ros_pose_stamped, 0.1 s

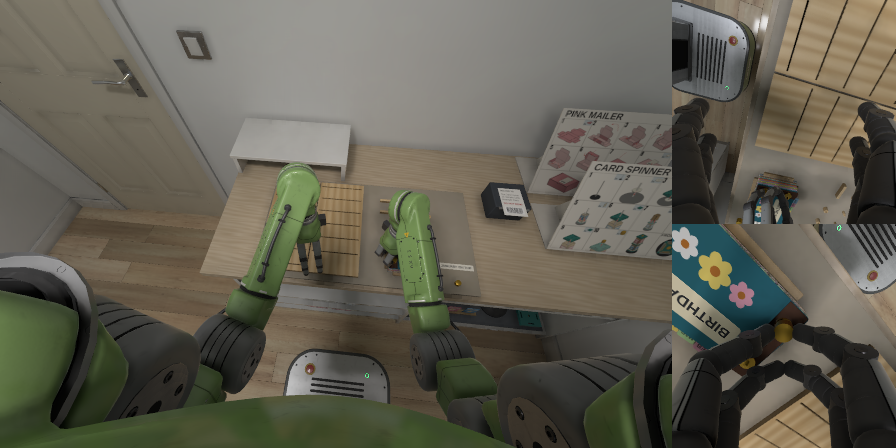R 457 -126 66, 0 0 -100, -72 69 -1, 13, tips 19 -14 147, 18 15 147, -18 6 144, -18 -7 144. L 416 111 167, 0 0 -100, 97 26 0, 126, tips 18 74 147, 18 -75 147, -18 -74 147, -18 74 147. Base. Camera 100 7 816, 51 5 -86, 10 -99 0
right_pose: {position: {x: 0.4565, y: -0.1258, z: 0.0660}, orientation: {x: -0.391, y: 0.920, z: -0.003, w: 0.001}}
right_gripper: {position: 0.0130}
right_thumb: {thumb_x: 0.0186, thumb_y: -0.0142, thumb_z: 0.1466}
right_index: {index_x: 0.0184, index_y: 0.0147, index_z: 0.1465}
right_middle: {middle_x: -0.0184, middle_y: 0.0062, middle_z: 0.1436}
right_ring: {ring_x: -0.0184, ring_y: -0.0066, ring_z: 0.1436}
left_pose: {position: {x: 0.4155, y: 0.1110, z: 0.1670}, orientation: {x: 0.609, y: 0.793, z: 0.000, w: 0.002}}
left_gripper: {position: 0.1261}
left_thumb: {thumb_x: 0.0185, thumb_y: 0.0738, thumb_z: 0.1469}
left_index: {index_x: 0.0184, index_y: -0.0745, index_z: 0.1468}
left_middle: {middle_x: -0.0184, middle_y: -0.0742, middle_z: 0.1469}
left_ring: {ring_x: -0.0184, ring_y: 0.0742, ring_z: 0.1471}
base: {forward: 0.0000, left: 0.0000, turn_left: 0.000}

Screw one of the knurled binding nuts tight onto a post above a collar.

right_pose: {position: {x: 0.4611, y: -0.1341, z: 0.0658}, orientation: {x: -0.144, y: 0.990, z: -0.002, w: 0.000}}
right_gripper: {position: 0.0000}
right_thumb: {thumb_x: 0.0186, thumb_y: -0.0077, thumb_z: 0.1441}
right_index: {index_x: 0.0184, index_y: 0.0052, index_z: 0.1430}
right_middle: {middle_x: -0.0184, middle_y: 0.0045, middle_z: 0.1424}
right_ring: {ring_x: -0.0184, ring_y: -0.0067, ring_z: 0.1431}
left_pose: {position: {x: 0.4155, y: 0.1110, z: 0.1669}, orientation: {x: 0.609, y: 0.793, z: 0.000, w: 0.002}}
left_thumb: {thumb_x: 0.0185, thumb_y: 0.0737, thumb_z: 0.1470}
left_index: {index_x: 0.0184, index_y: -0.0744, index_z: 0.1469}
left_middle: {middle_x: -0.0184, middle_y: -0.0740, middle_z: 0.1471}
left_ring: {ring_x: -0.0184, ring_y: 0.0739, ring_z: 0.1473}
base: {forward: 0.0002, left: 0.0000, turn_left: 0.000}
